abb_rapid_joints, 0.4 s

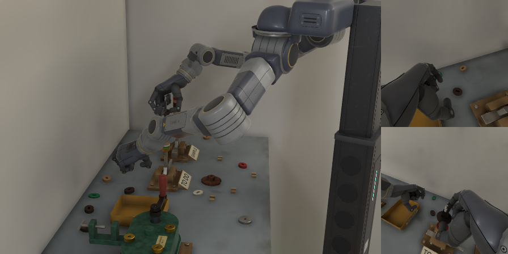R joints 10 58 -72 86 52 -57 48, 469 156 244, -24 44 -87, 87 49 0, 13, tips 17 27 107, 17 65 108, 7 45 63, -10 43 56, -22 42 51. L joints 88 68 -119 98 38 -23 75, 480 314 113, 20 -45 -87, -91 -41 0, 25, tips 16 -19 107, 16 -75 107, 7 -44 74, -10 -40 66, -22 -39 60. Torso joints 660. Base. Camera -434 1482 782, 49 -80 -34, -85 -52 1
T_ROB_R: MoveAbsJ [10.2,58.0,-71.7,86.2,52.5,-57.2,48.1], vmax, fine, tool0;
T_ROB_R: g_MoveTo 13.1;
T_ROB_R: Set_thumb [16.7,26.9,106.8];
T_ROB_R: Set_index [17.5,65.3,108.3];
T_ROB_R: Set_middle [6.5,44.8,63.0];
T_ROB_R: Set_ring [-10.3,42.6,55.5];
T_ROB_R: Set_little [-21.9,41.8,50.5];
T_ROB_L: MoveAbsJ [87.5,68.3,-119.4,97.7,37.8,-22.5,75.2], vmax, fine, tool0;
T_ROB_L: g_MoveTo 24.9;
T_ROB_L: Set_thumb [16.4,-19.4,106.6];
T_ROB_L: Set_index [16.4,-74.7,107.2];
T_ROB_L: Set_middle [6.5,-43.9,73.9];
T_ROB_L: Set_ring [-9.9,-39.9,66.0];
T_ROB_L: Set_little [-21.5,-38.8,59.6];
Set_torso [660.2];
Set_base [0.0,0.0,0.0];

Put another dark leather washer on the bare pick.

T_ROB_R: MoveAbsJ [11.0,53.1,-75.0,82.3,50.6,-50.9,44.5], vmax, fine, tool0;
T_ROB_R: g_MoveTo 0.0;
T_ROB_R: Set_thumb [17.2,31.1,104.7];
T_ROB_R: Set_index [18.7,57.7,105.4];
T_ROB_R: Set_ring [-10.6,42.1,56.1];
T_ROB_R: Set_little [-21.5,41.7,50.5];
T_ROB_L: g_MoveTo 25.1;
T_ROB_L: Set_thumb [15.6,-19.2,107.1];
T_ROB_L: Set_index [16.3,-74.7,107.2];
T_ROB_L: Set_middle [6.6,-43.7,73.7];
T_ROB_L: Set_ring [-9.9,-39.8,66.0];
T_ROB_L: Set_little [-21.3,-38.8,59.5];
